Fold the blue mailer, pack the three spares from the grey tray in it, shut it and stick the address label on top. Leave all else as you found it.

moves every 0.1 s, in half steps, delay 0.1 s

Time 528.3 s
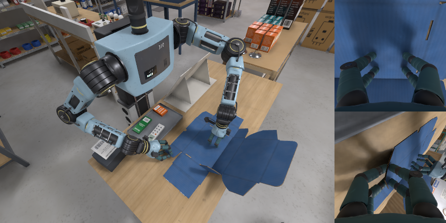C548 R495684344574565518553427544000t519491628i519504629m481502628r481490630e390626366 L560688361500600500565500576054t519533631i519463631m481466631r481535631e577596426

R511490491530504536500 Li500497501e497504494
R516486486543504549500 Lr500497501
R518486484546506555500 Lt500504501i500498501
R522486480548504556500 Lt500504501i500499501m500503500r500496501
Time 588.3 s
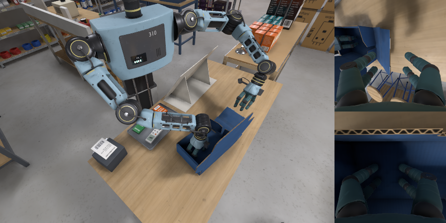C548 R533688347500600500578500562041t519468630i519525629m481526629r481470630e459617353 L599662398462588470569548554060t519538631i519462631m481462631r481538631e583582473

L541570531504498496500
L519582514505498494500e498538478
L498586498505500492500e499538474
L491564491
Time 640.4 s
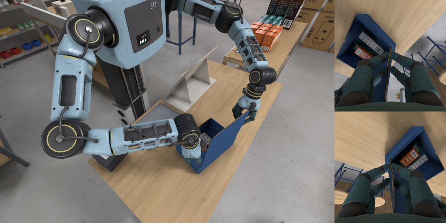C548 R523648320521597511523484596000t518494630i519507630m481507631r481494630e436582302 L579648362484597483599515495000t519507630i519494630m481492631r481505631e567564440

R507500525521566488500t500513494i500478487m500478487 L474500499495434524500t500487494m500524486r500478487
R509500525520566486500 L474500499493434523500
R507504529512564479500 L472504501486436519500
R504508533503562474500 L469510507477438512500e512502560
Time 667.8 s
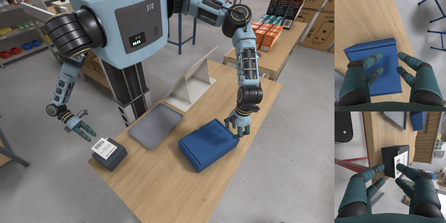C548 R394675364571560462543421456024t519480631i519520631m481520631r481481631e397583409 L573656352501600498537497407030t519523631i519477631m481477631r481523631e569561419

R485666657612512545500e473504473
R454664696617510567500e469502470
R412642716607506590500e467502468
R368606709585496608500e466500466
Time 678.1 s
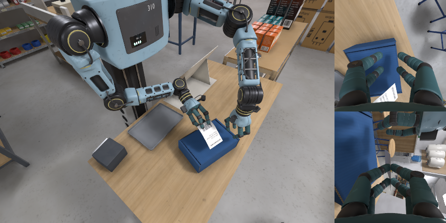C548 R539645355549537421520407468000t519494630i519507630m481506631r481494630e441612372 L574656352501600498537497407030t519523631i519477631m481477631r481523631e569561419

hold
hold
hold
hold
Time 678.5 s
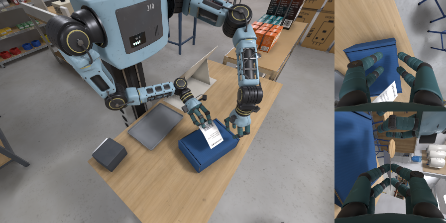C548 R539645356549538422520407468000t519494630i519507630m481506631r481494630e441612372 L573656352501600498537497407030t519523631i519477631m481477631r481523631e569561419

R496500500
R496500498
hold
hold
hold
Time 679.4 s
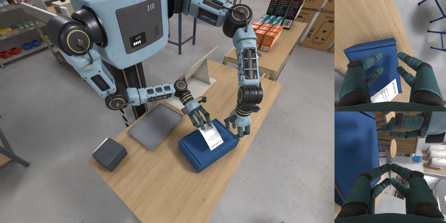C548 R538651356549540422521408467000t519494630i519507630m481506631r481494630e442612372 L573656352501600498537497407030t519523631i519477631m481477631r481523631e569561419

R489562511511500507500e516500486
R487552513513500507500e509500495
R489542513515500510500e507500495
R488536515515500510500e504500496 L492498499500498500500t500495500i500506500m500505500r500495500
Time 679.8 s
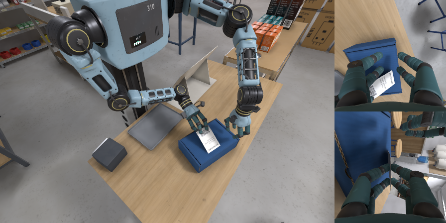C548 R537661358547546425525411461000t519494630i519507630m481506631r481494630e444612371 L573656352501600498537497407030t519523631i519477631m481477631r481523631e569561419

R491524511511500507500e502500498 L465504486502492500500
L433508470502486500500i500506500m500505500r500495500
L408512460504482502500t500495500i500506500m500505500r500495500
L396516454504478502500m500505500r500495500
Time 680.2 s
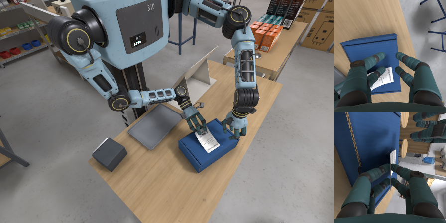C548 R536664359545551427527414457000t519494630i519507630m481506631r481494630e444612371 L566657349501600499543499410019t519518631i519483631m481482631r481518631e566562415

L398522459504480502500t500499500i500502500m500502500r500499500
L405528465502482502500t500496499i500507498m500507498r500493498
L424540480t500501500i500501500m500501500r500499500e456526463
L445546492500492500500t500497499i500506498m500505498r500495498
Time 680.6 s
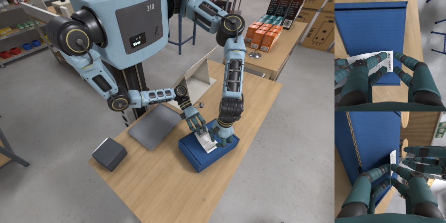C548 R536664359545552427527414456000t519494630i519507630m481506631r481494630e444612371 L551662343499600501552501414010t519514630i519488631m481488630r481513630e559567407

L464548500t500494498i500509497m500508497r500492497
L477542504t500494498
L488536503t500502501i500496501m500497501r500503501
L494530503t500504502m500494503r500506503
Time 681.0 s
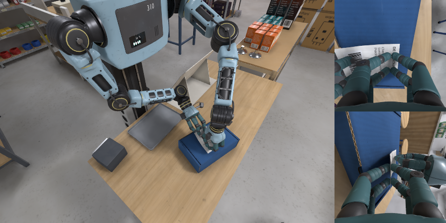C548 R536664359545552427527414456000t519494630i519507630m481506631r481494630e444611371 L546669343499600501553501415000t519510629i519494629m481493629r481508628e554571405

L496520502
Lt500505503i500493503m500494503r500506503
Lt500506503i500493503r500507503
Lt500507504i500492503m500493503r500508504
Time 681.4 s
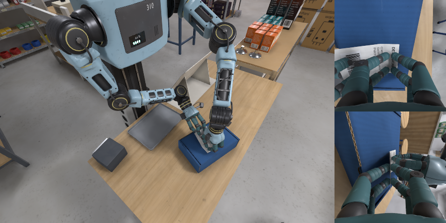C548 R536664359545551427527414456000t519494630i519507630m481506631r481494630e444611370 L546670342500600500553500415002t519509629i519491629m481491629r481508629e554571405

Lt500508504i500491503m500492503r500509504
Lt500509504m500491503r500510504
Rt500503499i500494497m500492496r500505498 Lt499510504i500491503m500490503r500511504
Rt500501500i500498499m500497499r500502499 Lt499511504i500491503m500490503r500512504
Rt500499500i500501500m500501500r500499500 Lt499512504i500491503m500490503r500513504
R500496502t500497500i500503500m500503500r500497500 Lt499513504i500491503m500490503r500514504
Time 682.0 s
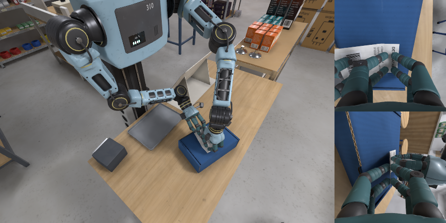C548 R536664359545551427527414457000t519493631i519507630m481507631r481493631e444611370 L546669343500600500553500416006t519510630i519488630m481488630r481509630e554571405

Rt500495500i500505500m500506500r500495500 L498520502i500491503r500514504
R500494500t500490500i500509501m500510500r500490500 Lt499513504i500491503m500491503r500515504
R500494500502498500500t500490500r500490500 Lt499514504
R498494500502494496500t500491499r500491499 Lt499514505i500491503m500492503r500515505
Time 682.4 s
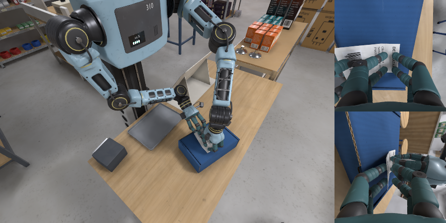C548 R536663359545551427527414457015t518483631i519514631m481514631r481484631e444611370 L546669343500600500554500416009t518511630i519487631m481486631r481512630e554571405

R496492502505488494500t500495499i500503500r500494499
R496490504507480491500 Lt500514505r500515505
R493488505509474487500i500496499m500497499r500500499
R491486507509472487500t500511496i500484494m500485494r500515495 Lt500515504
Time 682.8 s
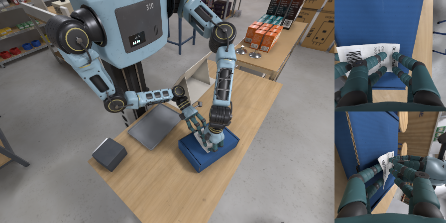C548 R536662359554551433527414456023t518477631i519516631m481517631r481478630e439613367 L546669343500600500554500416011t518512631i519485632m481485632r481513631e554571405

R491484511509474487500t500521492i500472486m500472486r500528488 Li500494502m500494502r500515504
R491480513507480491500t501529486i500465476m500465477r500537479 Li500495502m500495502
R490476519t501519491i500479487m500479487r500527485 Lt500515504r500515504
R489472523t500512495i500491495m500491495r500517492 Lt500515504i500498501m500497501r500515504
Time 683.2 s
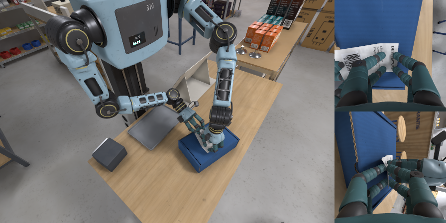C548 R535661358563550441528414456000t519487629i519499624m481500625r481489628e433613361 L546669342500600501554501416016t519513631i519481633m481483632r481514631e554571405

R489470525t500505498i500499500m500499500r500510496 Li500500501m500498501
R492474517t500500499i500504502m500503501r500503499 Lt500510502i500503499m500502500r500510502
R497478510t500498500i500507503m500504501r500499500 Lt500508502i500504499m500504500r500508502
R497478506t500496501i500508504m500505502r500498501 Lt500505501i500505498m500507499r500505501
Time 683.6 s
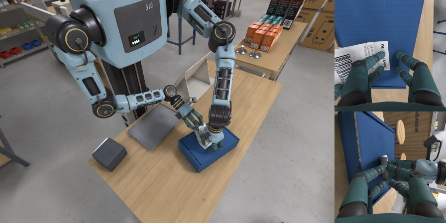C548 R534657362564550442527414456000t519486629i519501626m481504627r481487629e431613362 L545669343500600500553500415022t519519633i519482633m481478633r481519633e554571405

R497480506t500497501i500508503m500507502r500498500 Lt500496499i500509497m500510497r500494498
R497478510t500498501i500507503m500507503 Lt500490497i500513496m500515495r500487496
R497478510i500506502m500506502r500501499 Lt500490496i500512495m500517494r500486495
R497480510t500503499i500502501m500502501r500506498 Li500508497
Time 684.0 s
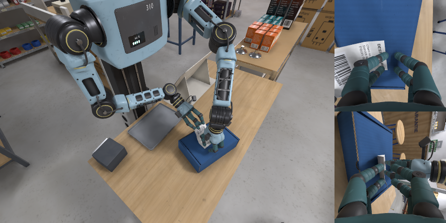C548 R534654362565550443528414456013t518481631i519510629m481511629r481482631e430613362 L546669342500600500553500415004t519513630i519493629m481487629r481510630e553572405

Rt500503499i500499500m500499500r500506498 Lt500495499m500507498
R498496504t500501499i500500499m500499500r500502499 Lr500498499
Rt500502500i500498500m500498500r500502500
hold
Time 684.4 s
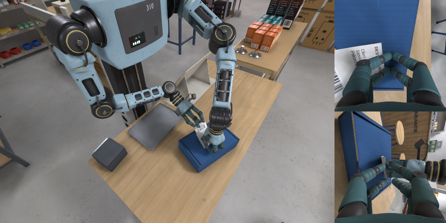C548 R533652363565550443528414456010t518483630i519510629m481511629r481486629e429613362 L546670341501600500553499415000t518511628i519496628m481492628r481506628e553572404

hold
Rm500499500
hold
R502500504m500501500
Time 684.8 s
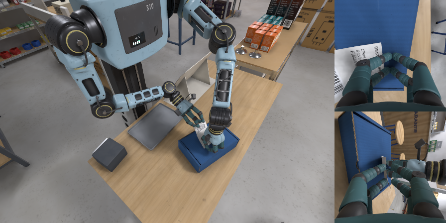C548 R533653363565550443528414456008t519484630i519508630m481509629r481487630e429613362 L546670341502600500553499415000t518511628i519496628m481493628r481506628e553572404

Ri500501501m500501501r500499501
Rm500502501
R502500502t500499501r500498501
Ri500501500
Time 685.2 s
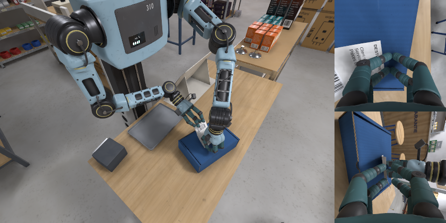C548 R533653363565550443528414456009t519484630i519509630m481511630r481486630e430613363 L546670341502600500553499415000t518511628i519496628m481493628r481506628e553572404

hold
hold
R500498502498500500500t500502499i500498499m500498499r500503499 L499502508t500498500i500499500m500501500r500500501
Ri500497499m500497499 L502488502502500504500t500498501i500498501m500500501
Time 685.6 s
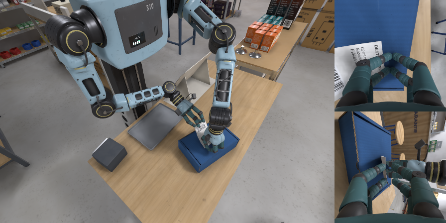C548 R533653363565550442528414456010t519484631i519510630m481511630r481485631e430613363 L546670342501600500553499415000t518511629i519496628m481492628r481507628e553572404

R500498502496502498500t500503499i500496499m500496499r500504499 L504470496t500500501i500496501m500498501r500502501
L507452489t500504502i500492503m500494502r500506502
R498498502496502498500 L510438485t500506502i500490503m500492502r500508502
Rt500502500r500502500 L508438483r500508502
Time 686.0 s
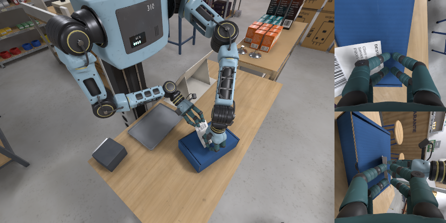C548 R534652363565549441526413457004t519486630i519506629m481507629r481489630e430613363 L547664340500600500553500415008t518513630i519489630m481488630r481511630e555569405

R498498502494502497500i500499500m500499500 L507452487
R498496502492502497500 L503474494500500500500
R500494502487504494500t500501500i500498500m500499500r499502499
R500492500481506492500m500498500e518502502
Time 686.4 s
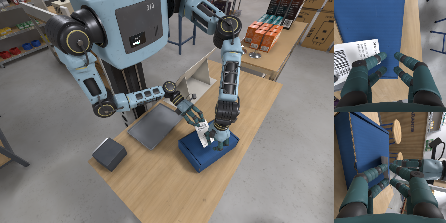C548 R534652363565545438524411461001t519488630i519505629m481507629r481490630e431613364 L548658339500600500553500415015t518516631i519485631m481484631r481516631e557566405

R500492500477506489500t500501500
R500492500477506489500i500499500
R500494502483504492500t500501500
Ri500499500r499502500
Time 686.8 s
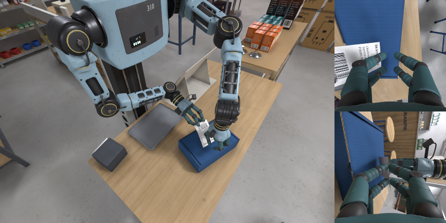C548 R534650363564534431519406471000t519489630i519504629m481506629r481491629e433613364 L549658339500600500553500415015t518516631i519485631m481484631r481516631e557566405

Rr499502500
R498500500t500501500r499502500
Ri500499500m500498500
hold
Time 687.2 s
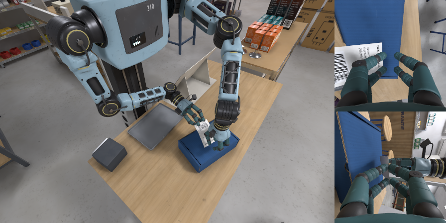C548 R534650363564532431518406472000t519489630i519504629m481506630r481491630e434613364 L549658339500600500553500415015t518516631i519485631m481484631r481516631e557566405

Rr499502499
hold
Rr499503499 L498498500
R496500502
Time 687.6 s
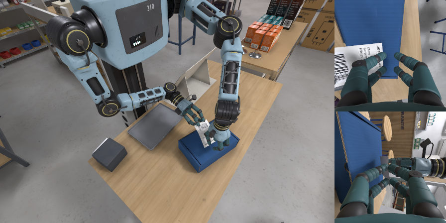C548 R534650363564532431518406472000t519489630i519504630m481505630r481491630e434613364 L548658338500600500553500415015t518516631i519485631m481484631r481516631e557566405

L498500500
Rr499502499 L498500500
R498500500r499502499
hold
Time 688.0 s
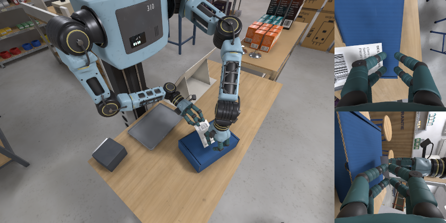C548 R534650363564532431518406472000t519489630i519504630m481506630r481491630e434613364 L548658338500600500553500415015t518516631i519485631m481484631r481516631e557566405

Rt500501499
hold
R503498494
R510498483502500500500
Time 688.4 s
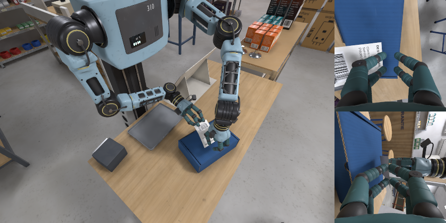C548 R534650362564532431518406472000t519489630i519504630m481506630r481491630e434613364 L548658338500600500553500415015t518516631i519485631m481484631r481516631e557566404

R517498472504500500500
R520502468506500503500
R515510475509500507500
R505522490515500510500i500500501
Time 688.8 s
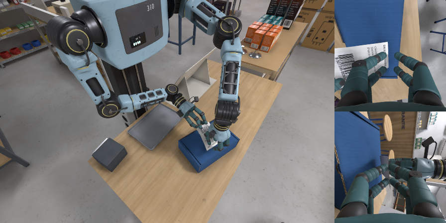C548 R537651358564535432519407470000t519489630i519504630m481506630r481491630e435613363 L548658338500600500553500415015t518516631i519485631m481484631r481516631e557566404

R496528502519500512500
R491532511521500512500
R491532513521500512500i500499499
R493534513521500512500t500501500
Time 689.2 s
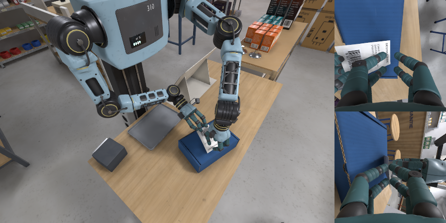C548 R536656359561546436525412460000t519489630i519504631m481506630r481491630e434613364 L548658338500600500553500415015t518516631i519485631m481484631r481516631e557566405

R493532511521500512500 L498504504498500500500e500496498
R493532509523500515500 L493510511
R493530507523500515500 L488516517496500498500
R493528507523500515500e504500496 L486520519
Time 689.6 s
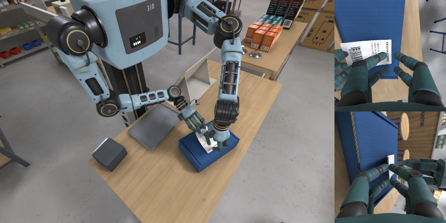C548 R535662360557558442532419450000t519490630i519504630m481505630r481491630e434613365 L548660339500600499553499415015t518516631i519485631m481484631r481516631e557565405

R495522506519500512500 L486524519
L488526517498500498500
L490528515
L493530513
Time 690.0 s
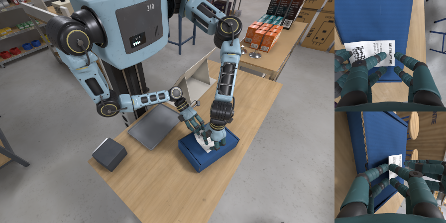C548 R535665361554566447536425444000t519490630i519504630m481505630r481491630e434613364 L546664342501600498553498415015t518516631i519485631m481484631r481516631e557567406

L493524509
L495516506
hold
hold
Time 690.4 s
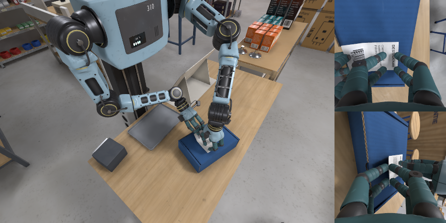C548 R535665361554566447536426443000t519490630i519504630m481505630r481491630e434613364 L545667343501600498553497415015t518516631i519485631m481484631r481516631e557569406

hold
hold
L500500504t500497499i500505499m500504499r500496499
L499502506t500488495i500518492m500517493r500482493
L499506508t500495499i500507498m500506498r500493498
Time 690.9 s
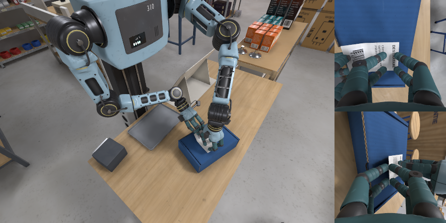C548 R535665361554566447536426444000t519490630i519504630m481505630r481491630e434613364 L546668343502600498553497415007t518512630i519489630m481488630r481512630e557569406

L499510506t500488495i500519491m500518492r500481491
L500514504t500501501i500500501m500500501r500500501
L498516504t500493497i500512495m500512495r500488495
L498518502t500504502i500492503m500494503r500506503
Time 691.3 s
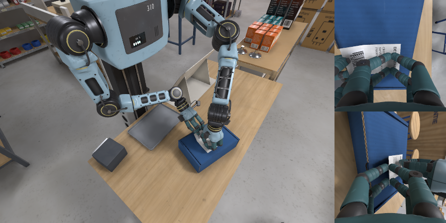C548 R535665361554566447536426444000t519490630i519504630m481505630r481491630e434613364 L546670344502600498553497415000t518508629i519496628m481493628r481506628e556570406

L498518502r500506503
Rm499499500r500503499 L498518504t500505503i500492503r500507503
Lt500505503
Lt500506503i500493503m500494503r500507503
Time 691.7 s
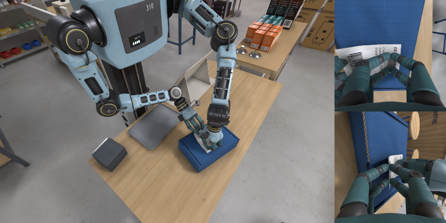C548 R534665361554566447536425444000t519490630i519504630m481506630r481491630e435613364 L546670344502600497553497415000t518508629i519493629m481492629r481507629e556571406

Lt500507503i500492503m500493503r500508503
Lt500508504i500491504m500492504r500509504
Rm499499499 Lm500491504r500510504
Rr500502499 Lt500509504i500490504m500490504r500511504
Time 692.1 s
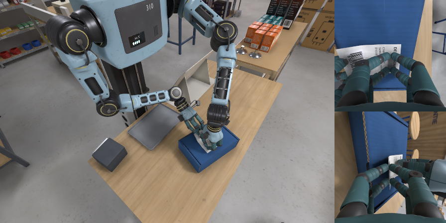C548 R534665361554566447536425444000t519490630i519504630m481506630r481491630e435613364 L545670344502600497553497415000t519508630i519492629m481492629r481508629e556571406

Ri500499500m500499500r500501500 Lt500510504i500489504m500490504r500512504
R502498498t500499500i500501500m500501500r500499500 Lt500511504i500489504m500489504r500512504
R502496498t500496500i500504500m500503500r500496500 Li500488504m500489504r500513504
R502494498t500495500i500505500m500505500r500495500 Lt500512504i500488504m500488504
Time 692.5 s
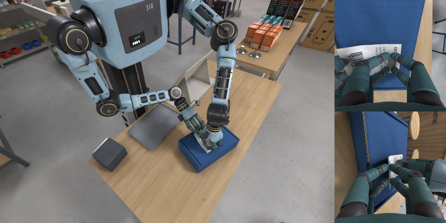C548 R534664361554566447536425444000t519489630i519505630m481506630r481490630e435613364 L545669344502600497553497415002t519509630i519491630m481491630r481510630e556571406

Lt500512504i500487504m500488504r500513504
R500496498502498498500r500497500 Lt500512504m500487504
R498494502505492494500t500499500r500498500 Lt500512504r500512504
R496494504507486489500t500499500 L500522502t500512504i500488504m500488504
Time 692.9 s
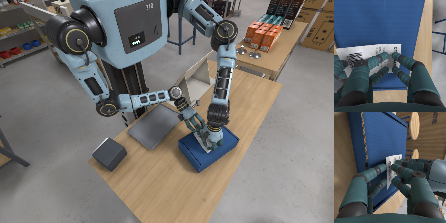C548 R534663361555565448536425444008t518485630i519509630m481511630r481486630e434613363 L545669344502600497553497415006t519511631i519489631m481489631r481512631e556571406

R493492505510480485500 Lt500512504i500488504m500488504
R493492505512480485500t500502500 Lt500512504
R493492505509482487500
R493492507507486491500 Lt500512503
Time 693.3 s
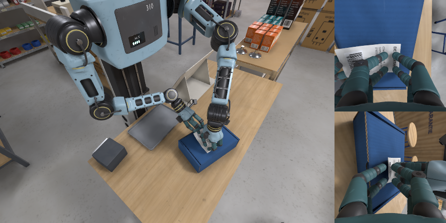C548 R534662362565563458536426443007t518486630i519509630m481511630r481485631e428613358 L545669343502600497553497415008t519512631i519487631m481488631r481513631e556571406

R493490509r500501499 Lt500512503r500510503
R491490511
R491490513 Lr500509503
R490488515r500502498 Li500490503
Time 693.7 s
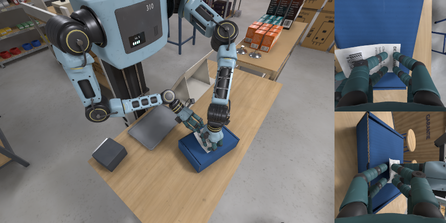C548 R534661362568562461536425444007t518486630i519509630m481511630r481484631e426613357 L546669343502600498553497415010t519513632i519487631m481487631r481513631e556570406

R488488517
R493488511t500499500i500505500m500504500r500501499
R498494504t500498501i500506501m500505501r500499501 Lt500509502m500490503r500508503
Rr500498502 Li500491503r500507503
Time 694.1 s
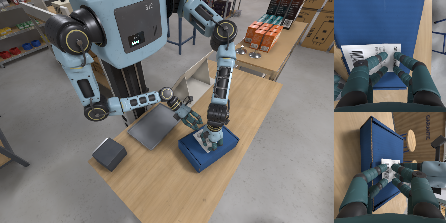C548 R532659365568562461536426444010t518486630i519513630m481513631r481486629e425613358 L545669344502600497553496415012t519515632i519487632m481487632r481514632e556571406

Li500492502r500506502
Rt500499500i500502500 Lt500506501m500491502r500506502
Rt500499500m500501500r500499500 Lr500506502
Ri500501500 Lt500504501i500493502m500492502r500505502
Lt500501500i500498501m500498501r500501500
Lt500494498i500509497m500509497r500491497
R504502496 Lt500488496i500517493m500517493r500483493
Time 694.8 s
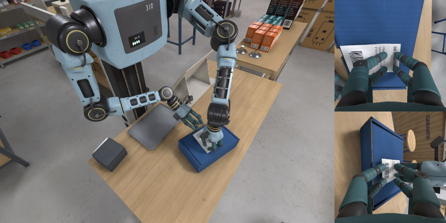C548 R532659365568562461536426443016t518484631i519516631m481516631r481484631e424613358 L545669344502600497553497415014t519516632i519486631m481486631r481514632e556571406

R506502497 Lt500483493i500524488m500524488r500475488
Lt500486494i500521489m500521489r500480489
Lt500492497i500512494m500515493r500486493
Lt500495498i500508496m500511495r500490495
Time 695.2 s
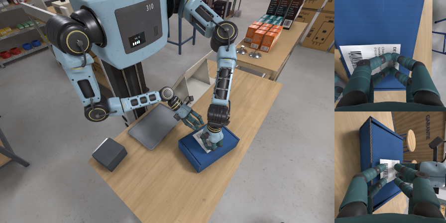C548 R532659365568562461536426443016t518484631i519516631m481516631r481484631e425613358 L546670343502600497553497415000t519508628i519497627m481494628r481505628e556571406

Lt500496500i500506498m500508497r500493497
Lt500497500i500504499m500507498r500494498
Lt500498500m500506498r500495498
R490492497496502500500t500491500i500509500m500509500r500491500 Lt500499500i500502499m500504499r500497499
